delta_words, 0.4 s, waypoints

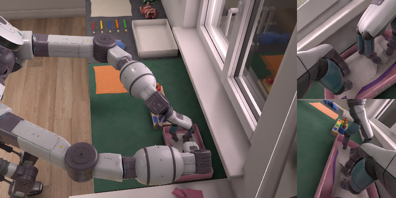R 226 1256 911, 1 99 13, 3 -13 99, 21, tips 22 38 153, 30 79 155, 6 79 155. L 207 1247 1042, 5 100 0, -100 5 -6, 19, tips 22 -38 153, 30 -78 155, 6 -78 155. Base. Camera 1287, 3 69 72, 100 -4 0

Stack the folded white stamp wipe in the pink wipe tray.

R down 1 near 2 tipaway 7 open 1t500500500i500500500m500500500 L down 9 tipleft 1 open 1t500501500i500500500m500500500 B500500500
